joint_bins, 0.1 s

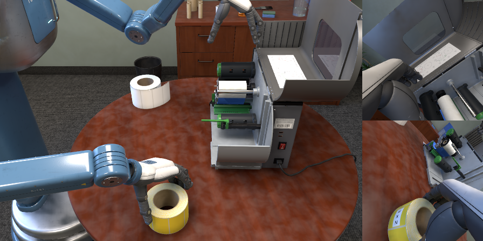R joints 0 59 -13 104 78 -49 -55, 624 -450 72, 23 -10 -97, 49 87 3, 131, tips 22 -8 177, 30 146 178, 6 143 178, -17 142 173, -39 136 151. L joints 52 3 -28 92 10 -104 29, 850 35 386, 0 0 -100, -100 0 0, 136, tips 21 15 175, 30 -148 177, 6 -149 178, -18 -150 173, -40 -147 146. Torso joints 454. Camera 736 -1043 822, -7 80 -60, 100 6 -3

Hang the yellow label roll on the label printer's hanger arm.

128 128 128 128 128 128 128 242 128 128 128 128 128 128 128 127 128 128 127 128 128 126 129 128 128 128 128 128 128 128 255 128 128 128 128 128 128 128 128 128 128 128 128 128 128 128 128
